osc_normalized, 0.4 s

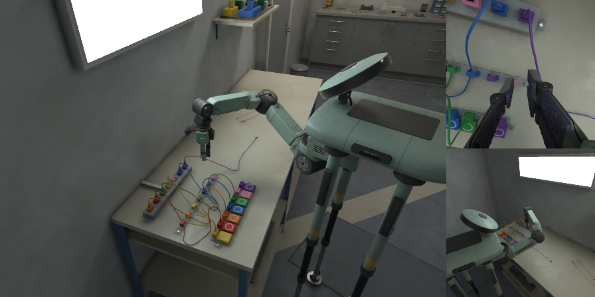R 638 254 985, 1 0 -100, 51 -86 1, 21. Base. Camera -147 1064 1810, 52 -63 -57, -77 -64 -1

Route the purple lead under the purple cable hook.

[-0.275, -0.147, -0.154, -0.005, 0.001, 0.287, 0.66, 0.000, 0.000, 0.000]
